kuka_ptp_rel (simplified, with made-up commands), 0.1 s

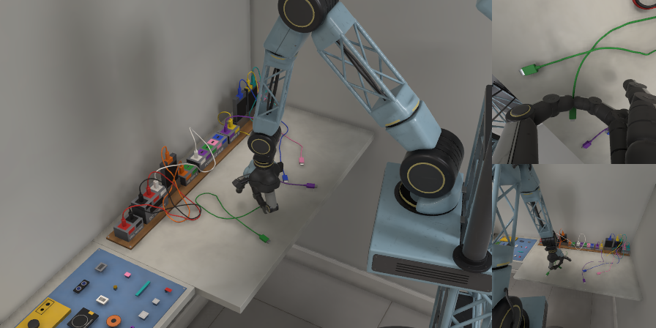R joints 9 38 -5 131 -12 7 46, 531 -132 877, 5 -9 -99, 68 -72 10, 0, tips 0 -12 158, 30 96 176, 0 8 161, -30 102 174. Torso joints 591. Base. Camera 116 1435 2290, 22 -76 -61, -96 -27 -2

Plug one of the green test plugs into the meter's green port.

PTP_REL {A1 -0.05, A2 -0.09, A3 -0.01, A4 0.03, A5 0.02, A6 0.07, A7 0.01}
SET_ring({ring_x 0.0, ring_y -2.7, ring_z 1.1})
